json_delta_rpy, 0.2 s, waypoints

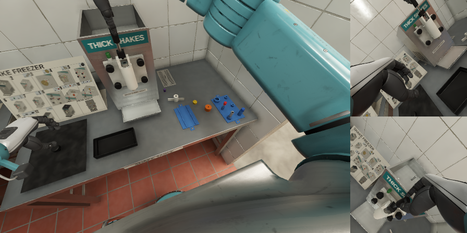R 635 0 1170, 0 -1 -100, 99 13 0, 8, tips 15 30 124, 16 61 125, 7 45 62. L 449 278 969, 31 -5 -95, -94 16 -31, 36, tips 16 -21 124, 24 -72 125, 6 -72 125. Base. Camera 138 -25 1345, 53 -20 -82, -35 -94 0

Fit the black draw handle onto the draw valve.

{"right": {"position": {"x": 0.0, "y": 0.0, "z": -8.2}, "rotation": {"roll": 0.0, "pitch": -0.1, "yaw": 0.0}, "grip": 0.00, "thumb": {"thumb_x": 1.7, "thumb_y": 16.0, "thumb_z": -4.7}, "index": {"index_x": 2.3, "index_y": -14.3, "index_z": -5.0}, "middle": {"middle_x": 0.0, "middle_y": 0.0, "middle_z": -0.1}}, "left": {"position": {"x": -0.2, "y": 0.1, "z": -0.2}, "rotation": {"roll": 0.0, "pitch": -0.5, "yaw": 0.3}, "grip": 0.38, "thumb": {"thumb_x": 0.3, "thumb_y": 0.3, "thumb_z": 0.0}, "index": {"index_x": 0.0, "index_y": -0.9, "index_z": 1.0}, "middle": {"middle_x": 0.0, "middle_y": -0.2, "middle_z": 0.0}}, "base": {"forward": 0.0, "left": 0.1, "turn_left": 0.0}}
